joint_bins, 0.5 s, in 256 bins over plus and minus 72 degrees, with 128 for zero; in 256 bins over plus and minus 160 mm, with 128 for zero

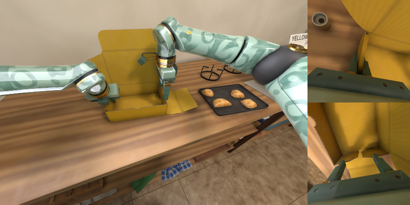R joints 117 24 -87 85 -124 120 -70, 587 -108 84, 0 0 -100, 100 0 0, 82. L joints 123 34 -108 109 -133 83 58, 612 131 32, 48 -1 -88, 2 -100 3, 10. Torso joints 154. Base. Camera 235 -12 367, 70 -11 -70, -15 -99 0

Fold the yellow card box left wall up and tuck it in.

128 128 128 128 128 128 128 192 129 127 128 129 127 130 128 58 128 128 128 128
